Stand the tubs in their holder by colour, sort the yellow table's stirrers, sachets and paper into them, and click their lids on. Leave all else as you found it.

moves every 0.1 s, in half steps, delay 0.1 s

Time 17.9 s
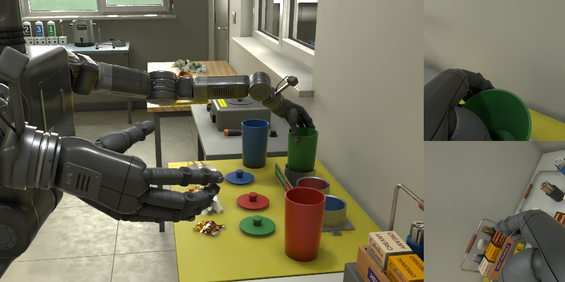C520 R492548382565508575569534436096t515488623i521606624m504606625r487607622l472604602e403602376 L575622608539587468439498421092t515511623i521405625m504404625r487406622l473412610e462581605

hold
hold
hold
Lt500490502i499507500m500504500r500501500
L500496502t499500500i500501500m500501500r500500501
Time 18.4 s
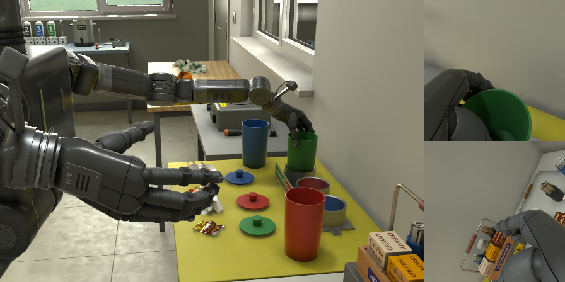C520 R492548382565508575569534436096t515488623i521606624m504606625r487607622l472604602e403602376 L575624608539586468439498420092t515511623i521405625m504404625r487406622l473412610e462583605

L500494502t500501499i500499500m500499500r500499500l500499500
L500490500t500501499i500498500m500498500r500498500l500498499
L498480500t501501499i500498500m500497500r500497500l500497499
L495468503t500503498i500497500m500497500r500496500l500497499
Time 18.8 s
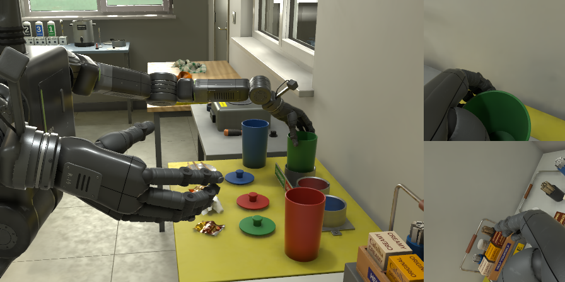C520 R492548382565508575569534436096t515488623i521606624m504606625r487607622l472604602e403602376 L576623608539587468439498420095t515513622i521403625m504402625r487404622l473411609e462582604

L487448514t500508496i500489499m500488498r500487499l499489495
L473436529500498500500t499510494i500485495m500486496r500484495l500486493e476474538
L452444553498492498500t500507496i500489495l499483490
L431464573499484496500t500502499i500494496r500494497
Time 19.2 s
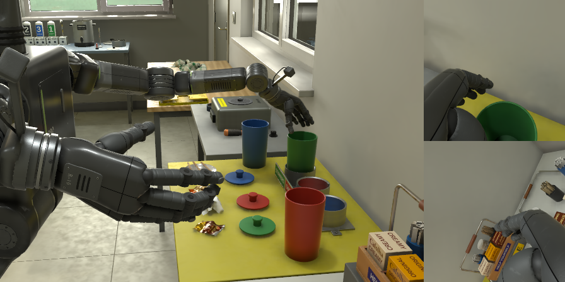C520 R492548382565508575569534437096t515488623i521606624m504606625r487607622l472604602e403602376 L570612613540586469441499419096t515523617i521390623m504388622r487388618l472395602e457578612

L421484583499482496500t499498501l500494496
L419496585499484496500t497496502
L421506583499482496500i500495497
L424512578497480495500t502499501
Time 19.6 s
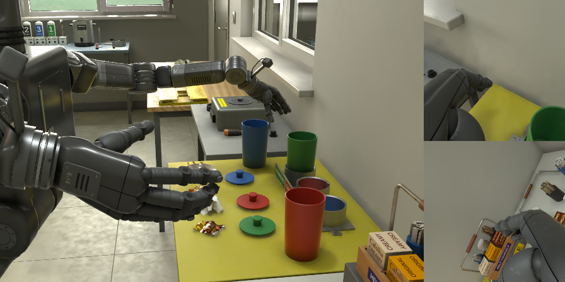C520 R492548382565508575569534436096t515488623i521606624m504606625r487607622l472604602e403602376 L556610629546585474451500413096t513520618i521389622m504386621r487386618l472389598e445578622

L432514571498480498500t502500500
L442514559498486498500
L458512544500492498500
L473510531500496500500
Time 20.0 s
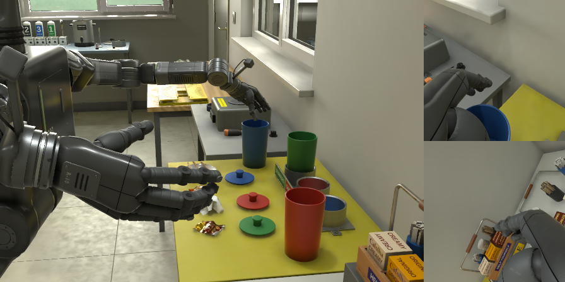C520 R492548382565508575569534436096t515488623i521606624m504606625r487607622l472604602e403602376 L543613643551583479462500407096t515519619i521388622m504386621r487386618l472389598e431576630

L489504514
hold
hold
hold
L500498500
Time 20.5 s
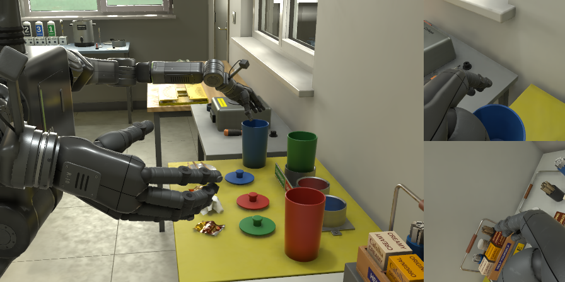C520 R492548382565508575569534436096t515488623i521606624m504606625r487607622l472604602e403602376 L540614646551583480463500407096t515519619i521388622m504386621r487386618l472389598e427574632

L500506500
L500518500e500498500
L500534498
L500546500
L500550498
